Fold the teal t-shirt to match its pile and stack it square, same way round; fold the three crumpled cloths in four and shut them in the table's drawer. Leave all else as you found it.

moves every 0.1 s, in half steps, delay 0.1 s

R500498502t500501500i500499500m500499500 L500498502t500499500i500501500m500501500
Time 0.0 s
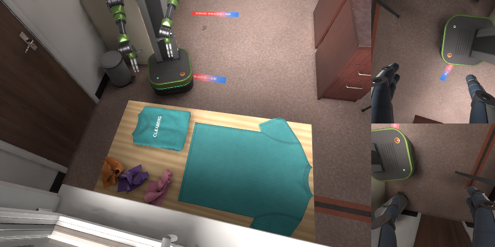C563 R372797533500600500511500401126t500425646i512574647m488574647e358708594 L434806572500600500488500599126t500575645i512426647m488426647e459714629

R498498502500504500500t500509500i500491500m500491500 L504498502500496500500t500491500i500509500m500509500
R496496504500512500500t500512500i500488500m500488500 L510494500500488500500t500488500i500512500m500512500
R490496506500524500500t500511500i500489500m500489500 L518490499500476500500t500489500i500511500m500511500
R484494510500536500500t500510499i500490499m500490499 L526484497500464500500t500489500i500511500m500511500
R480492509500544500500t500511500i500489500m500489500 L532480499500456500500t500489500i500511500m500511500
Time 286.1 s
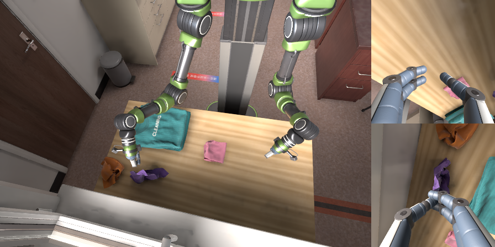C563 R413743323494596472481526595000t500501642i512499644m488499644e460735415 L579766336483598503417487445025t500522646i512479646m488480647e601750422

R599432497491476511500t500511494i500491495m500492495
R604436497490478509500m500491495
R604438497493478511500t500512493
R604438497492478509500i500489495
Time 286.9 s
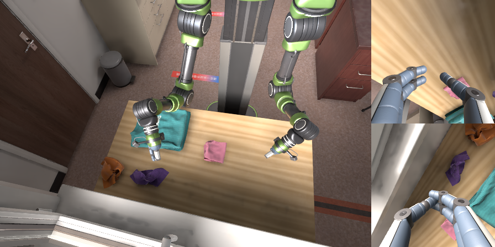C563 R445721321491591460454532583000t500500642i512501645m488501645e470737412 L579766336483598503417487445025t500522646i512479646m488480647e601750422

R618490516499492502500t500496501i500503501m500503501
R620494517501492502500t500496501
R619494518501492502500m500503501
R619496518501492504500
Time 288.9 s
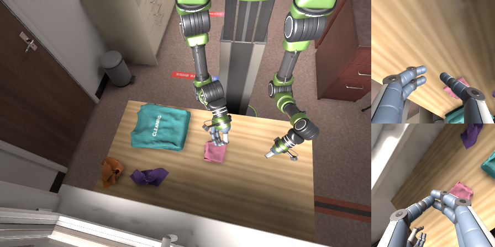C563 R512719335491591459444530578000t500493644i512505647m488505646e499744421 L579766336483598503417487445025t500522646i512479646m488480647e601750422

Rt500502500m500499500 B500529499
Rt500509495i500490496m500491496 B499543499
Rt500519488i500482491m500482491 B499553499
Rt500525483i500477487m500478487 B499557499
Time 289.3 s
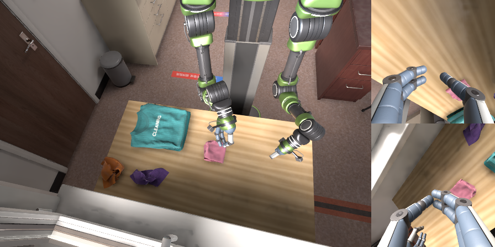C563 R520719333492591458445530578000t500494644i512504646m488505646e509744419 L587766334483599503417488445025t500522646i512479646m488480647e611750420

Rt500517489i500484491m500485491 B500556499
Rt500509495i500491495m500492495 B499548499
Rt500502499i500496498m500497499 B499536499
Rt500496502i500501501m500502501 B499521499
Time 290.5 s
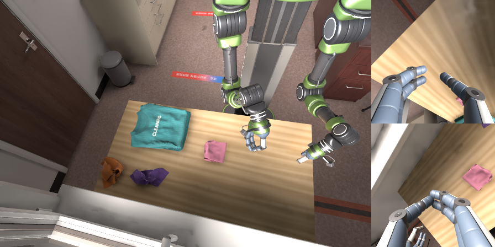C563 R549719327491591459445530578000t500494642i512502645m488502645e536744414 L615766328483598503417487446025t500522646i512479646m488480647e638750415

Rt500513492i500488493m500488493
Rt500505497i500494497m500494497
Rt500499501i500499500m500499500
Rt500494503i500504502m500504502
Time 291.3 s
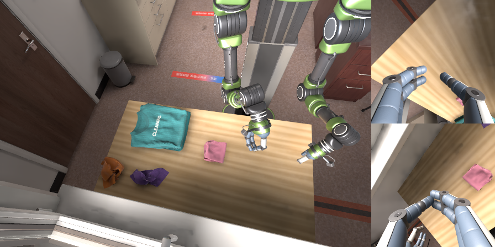C563 R548719327491591459445530578000t500492643i512503646m488504646e535744414 L615766328482598503417487446025t500522646i512479646m488480647e638750415

Rt500515493i500488494m500488494 B500467500
Rt500524486i500480489m500480489 B500458500
Ri500482489m500482490 B501450500
Rt500513492i500488493m500488494 B501443500
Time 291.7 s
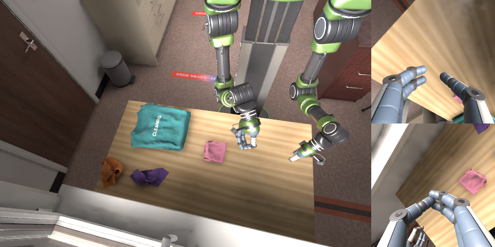C563 R537719330490591459445530578000t500497641i512500645m488501644e523744416 L603766331482598503417487446025t500522645i512479646m488480647e626750417

Rt500505497i500494497m500494497 B501437500
Rt500499501i500499500m500499500 B500432500
Rt500494503i500504502m500504502 B500429500
Rt500493503i500505502m500505502 B500427500
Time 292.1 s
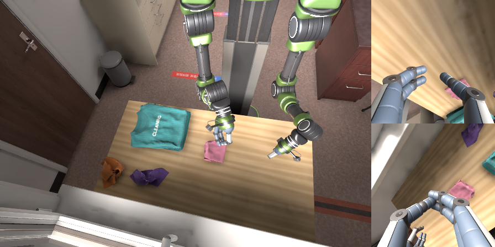C563 R512719335491591459445530578000t500497640i512500645m488501644e499744421 L579766336482598503417487446025t500522646i512479646m488480647e601750422

B501426500
B501427500
Rt500502499i500498499m500498499 B501430500
Rt500515493i500488494m500488494 B500434500
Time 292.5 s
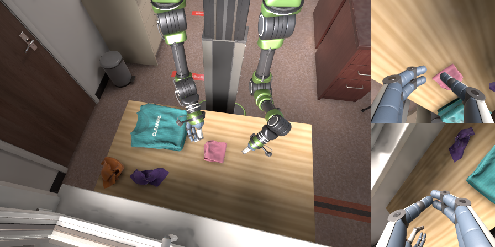C563 R482719342491591458445530578000t500491643i512504646m488505646e470744428 L549766343483598503417487446025t500522646i512479646m488480647e572750429

Rt500525486i500480489m500480489 B500439500
Ri500482489m500482490 B500445500
Rt500513493i500488494m500488494 B500452500
Rt500505497i500494497m500494497 B500461500
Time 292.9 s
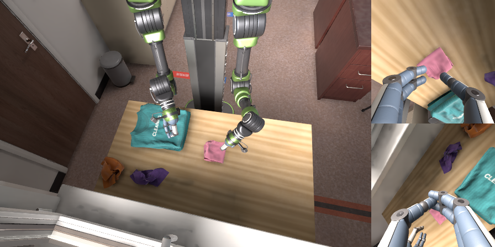C563 R457719347491591458445530578000t500499640i512500644m488500644e445744433 L524766348483598503417487446025t500522646i512479646m488480647e547750434

Rt500499501i500499500m500499500 B500470500
Rt500493503i500503502m500504502 B501480500
Rt500493503i500504502m500504502 B501490500
hold
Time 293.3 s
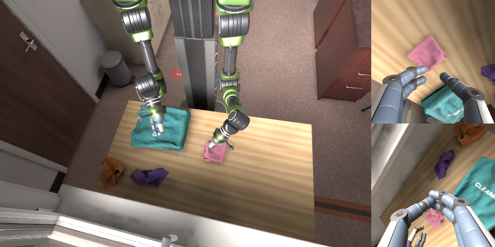C563 R444719350491591458445530578000t500496641i512501645m488502645e432744436 L511766351483598503417487446025t500522646i512479646m488480647e534750437

hold
Rt500499500i500500499m500499500
Rt500512494i500490495m500490495
Rt500523487i500481490m500482490
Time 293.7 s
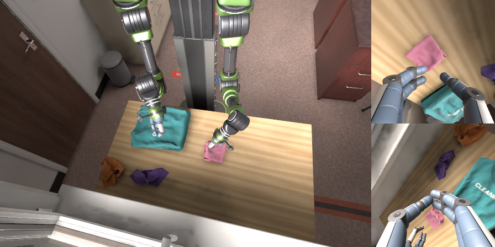C563 R444719349491591459445530578000t500491643i512504646m488504646e431744436 L511766351482598503417487446025t500522646i512479646m488480647e533750437

Rt500524485i500480488m500481488
Rt500515492i500487493m500487493
Rt500507497i500493497m500493497
Rt500501500i500498499m500498499
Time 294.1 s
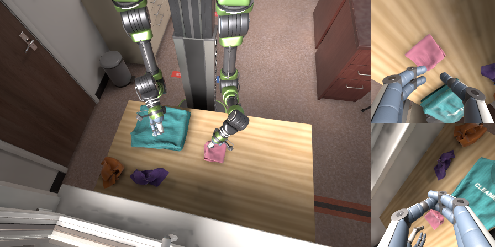C563 R444719350491591459445530578000t500499640i512499644m488500644e431744436 L511766351483598503417487446025t500522646i512479646m488480647e533750437

Rt500495502i500503501m500503501
Rt500493503i500505502m500504502
Rm500504502
R495500504t500493502i500504501 L496500499t500499500m500501500
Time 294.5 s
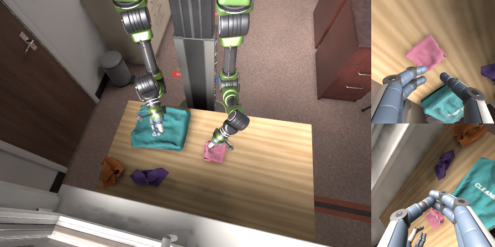C563 R444719350491591459445530578000t500496641i512502645m488502645e431744436 L511766351483598503417487446025t500522645i512479646m488480647e533750437

R480506504502500499500t500489502i500510502m500510502 L484500495499502498500t500495498i500504499m500504499
R460514506504502499500t500482502i500520501m500519501 L469502487499504496500t500499500i500501500m500501500
R432524509505504496500t500480501i500523500m500523500 L447506479498508494500t500494498i500504499m500505498
R411532509505504496500t500486501 L432508471498510494500t500501500i500499500m500501500
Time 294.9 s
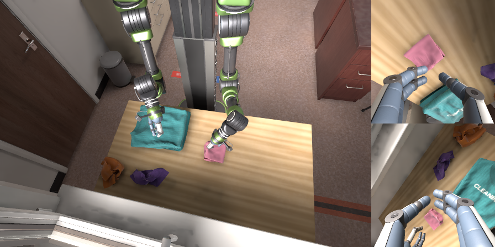C563 R441720350491591459445529578012t500483644i512512648m488512648e430744436 L509766350483599503417488446021t500519645i512481646m488482646e533750436

R399536511505504496500 L423510468496512493500t500497499i500503499m500504499
R397538511507504496500m500503500 L420508464496512493500t500502501i500500501m500498501
R397538511507506496500t500500501i500501500 L420508464496512493500i500500501
R399538511508506498500t500501500 L422508464496510493500
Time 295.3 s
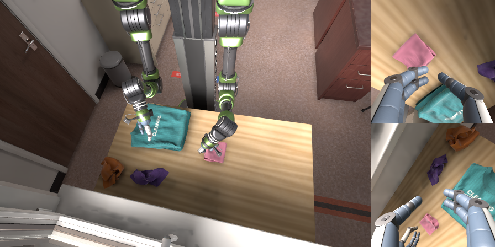C563 R426726351492592463448528580042t500470645i512529647m488529647e424746441 L497768344488599503413491452017t500518644i512483646m488484646e531749430

R399538511508506498500t500501500 L422510466498510492500t500501501
R399538511508506498500t500501500i500499500m500499500 L422510466498510492500
R399540511507506496500 L418510467498512492500
R401542510507506496500 L416514468496514495500
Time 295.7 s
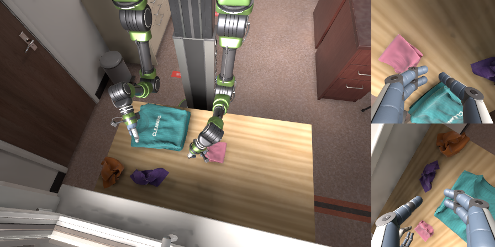C563 R409732353493594467451526583041t500470645i512529647m488529647e419746444 L484770338493600502410494457021t500520646i512482647m488482647e526747422

R406546508509508495500 L409522472496514495500
R412550507510510497500 L406530475497516497500
R416554505510512497500 L403536478497516497500
R416556507510514497500 L401536479497516499500
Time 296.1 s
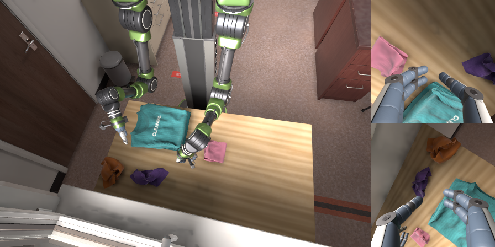C563 R393740354495596472455523586040t500471646i512528647m488528647e414746445 L469774333496600502406497465021t500520646i512482647m488482647e520744415

R416556507509514495500 L401536479497516499500
R416556507509514495500 L400536477497516499500
R416556505509512495500 L401536479497516497500
R422552506508512498500 L405536479497516497500
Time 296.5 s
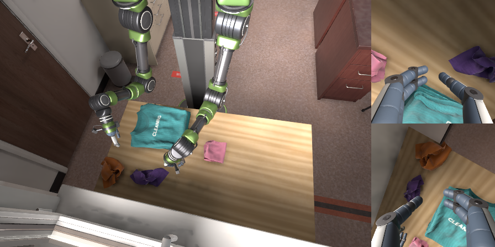C563 R379750355495597478462519591040t500471646i512528647m488528647e411746446 L453780329498600501404498474021t500520646i512482647m488482647e512739408

R434544504508510498500 L419530483499514498500
R451532505506508498500 L441522487499510498500
R472518505 L467510494
R490506503 L487502500498502501500
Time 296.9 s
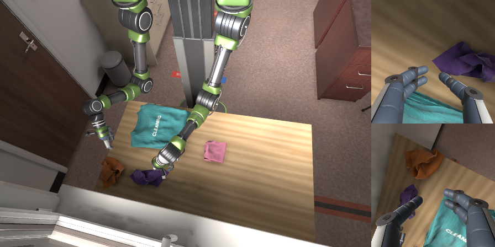C563 R367758356497598483468515594040t500471646i512528647m488528647e407745445 L438786325500600501402501482021t500520646i512482647m488482647e503733401

L499498503
hold
hold
hold
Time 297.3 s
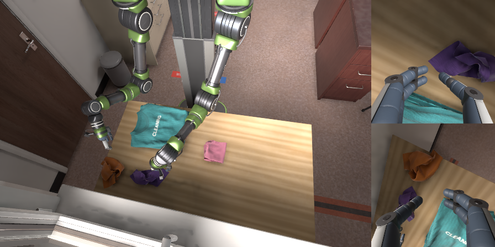C563 R365759356497598483469515594040t500471646i512528647m488528647e407745445 L436786325500600500401500483021t500520646i512482647m488482647e502732400

hold
hold
L504498501
hold
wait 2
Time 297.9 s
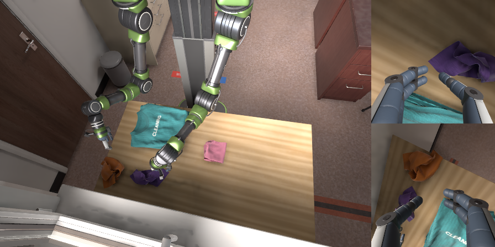C563 R365759356496598483469515594040t500471646i512528647m488528647e407745445 L437786325500600500401500483021t500520646i512482647m488482647e502732400

L500508500
L496518499500502500500
L487534498
L482544497500504500500
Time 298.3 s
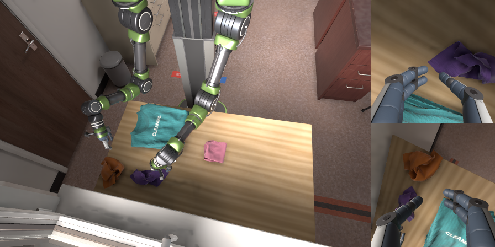C563 R365759356496598483469515594040t500471646i512528647m488528647e407745445 L436788324500600500401500483021t500520646i512482647m488482647e502732400

L478552496
R503498501 L479552498501504502500
L483546499
L487534498
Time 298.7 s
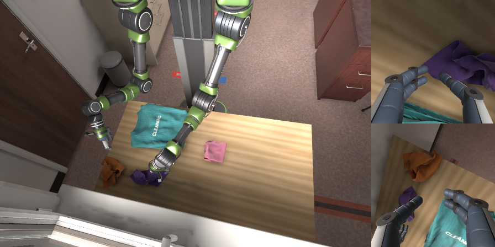C563 R365759356496598483469515594040t500471646i512528647m488528647e407745445 L432797324500600501401500485021t500520646i512482647m488482647e499729397

L494520500
hold
hold
hold
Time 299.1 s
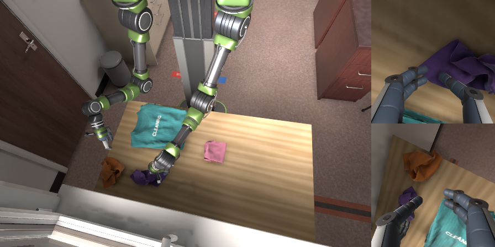C563 R365759356496598483469515594040t500471646i512528647m488528647e407745445 L431800323500600501401500486021t500520646i512482647m488482647e497726395

L503502501
L501514502498502501500
L501528502
L501526504
hold
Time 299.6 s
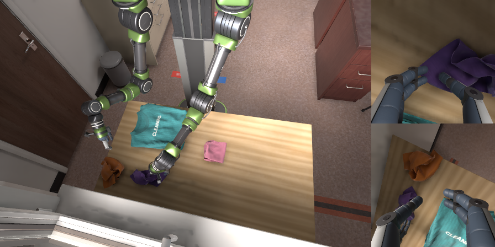C563 R365759356496598483469515594040t500471646i512528647m488528647e407745445 L431803323500600500401500486021t500520646i512482647m488482647e497726395

L503506501
L503504501
L503506501
hold
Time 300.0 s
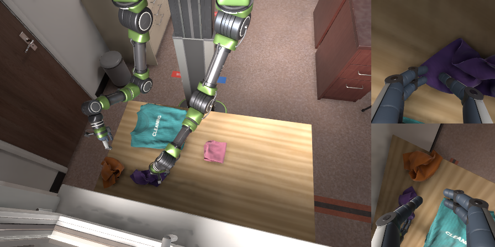C563 R365759356496598483469515594040t500471646i512528647m488528647e407745445 L430805323500600500401500486021t500520646i512482647m488482647e496725394

L503504501499500498500
hold
L503504503i500499500
hold
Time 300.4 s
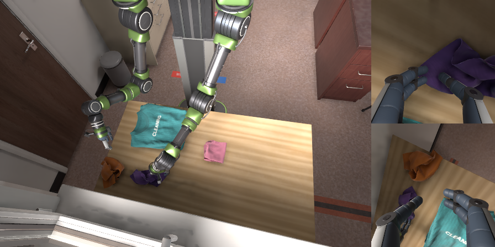C563 R365759356496598483469515594040t500471646i512528647m488528647e407745445 L430805323500600499401500486020t500519645i512482647m488482646e496725394

Lt500501500
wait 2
Lt500496500i500504500m500504500
hold
Lt500496500i500504500m500504500
Lt500496500i500504500m500504500
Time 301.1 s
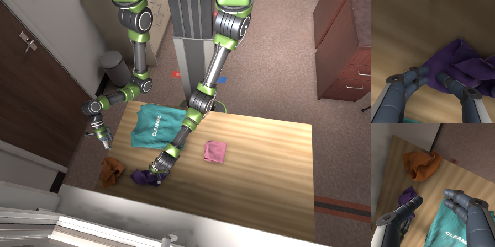C563 R365759356496598483469515594040t500471646i512528647m488528647e407745445 L430805323500600499401500486014t500516645i512485646m488485646e496725394

Lt500496500i500504500m500504500
Lt500496500i500504500m500504500
L503506503t500496500i500504500m500504500
Lt500496500i500504500m500504500
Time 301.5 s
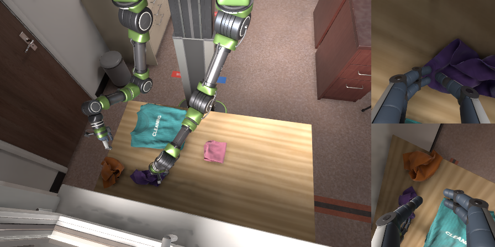C563 R365759356496598483469515594040t500471646i512528647m488528647e407745445 L430805323500600499401500486006t500512645i512489646m488489646e496725394

L503504503t500496501i500504501m500504501
Lt500496501i500504501m500504501
L506504505t500496500i500504500m500504500
L506506505t500495500i500505500m500505500
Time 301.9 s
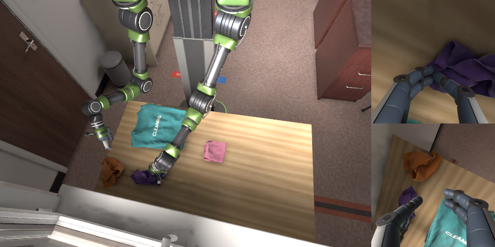C563 R365759356496598483469515594040t500471646i512528647m488528647e407745445 L430805323500600499401500486000t500507646i512493647m488494647e496725394

Lt500495500i500506500m500505500
Lm500505500
Lt500487493i500511495m500510495
Lt500475485i500520489m500519489
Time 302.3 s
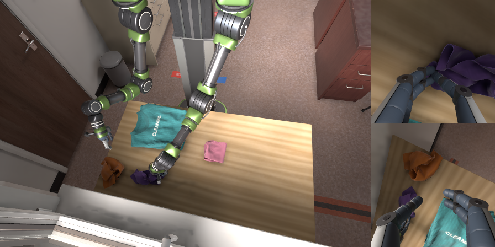C563 R365759356496598483469515594040t500471646i512528647m488528647e407745445 L430804323500600499401500486000t500506647i512495648m488496648e496725394

L504506505t500468477i500526484m500525484
Lt500471480i500524486m500524486
hold
Lm500522487
L503504503
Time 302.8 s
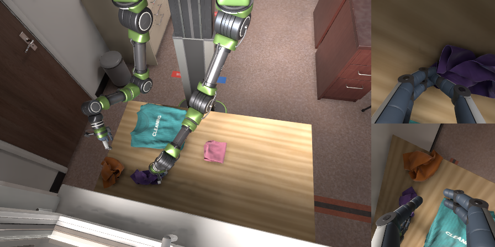C563 R365759356496598483469515594040t500471646i512528647m488528647e407745445 L430805323500600499401500486000t500499643i512500645m488500645e496725394

hold
hold
hold
hold
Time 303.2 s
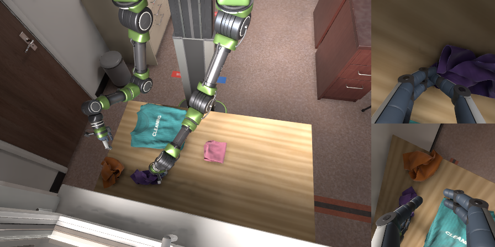C563 R365759356496598483469515594040t500471646i512528647m488528647e407745445 L430805323500600499401500486000t500499643i512500645m488500645e496725394

L503506503
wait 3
L501492504
L499476503
L494452502501498502500
L492430500501496502500
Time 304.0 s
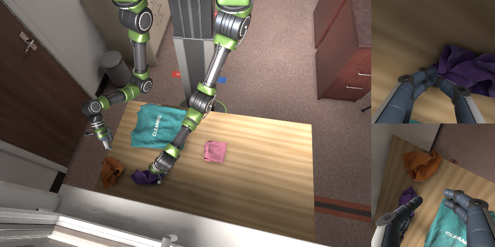C563 R365759356496598483469515594040t500471646i512528647m488528647e407745445 L430804323500600500401500486000t500499643i512500645m488500645e496725394

L492418500t500478484i500518489m500518489
L491414499498494501500t500482487m500515491
L491416499494492502500
L491416499490490503500t500512505i500490504m500490504
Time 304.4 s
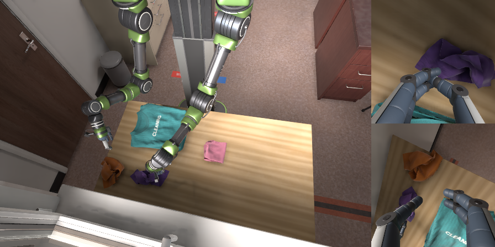C563 R365759356496598483469515594040t500471646i512528647m488528647e407745445 L428792323500600499401499484000t500493640i512506643m488506642e496727396

L491416499489490504500
L493414498489490504500
L493416498489490504500t500509504
L493418498489490504500t500508503i500493503m500493503
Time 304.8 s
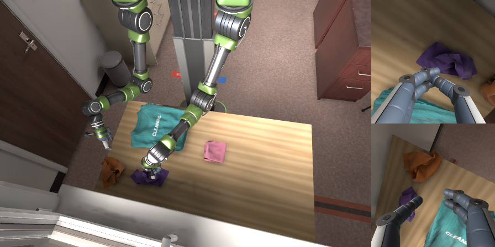C563 R365759356496598483469515594040t500471646i512528647m488528647e407745445 L427779322498600494402497479000t500496641i512504643m488504643e497729399

L493428498490490503500i500492503m500492503
L496444499492492502500t500509504i500492504m500492504
L497464499i500491504m500491504
Lt500509503
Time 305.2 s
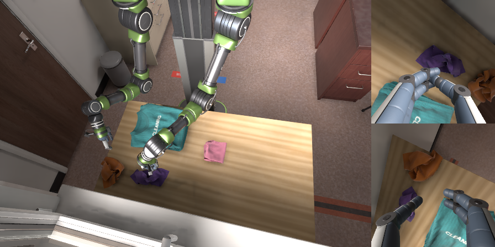C563 R365759356496598483469515594040t500471646i512528647m488528647e407745445 L425767321497599488404493474000t500496641i512504643m488504643e496729400

Lt500510503
Li500490504
Lt500509503i500491505
Lt500508503
Li500490505
L505502503t500509503i500489505m500489505
L507512502502498499500t500514503i500484506m500484506
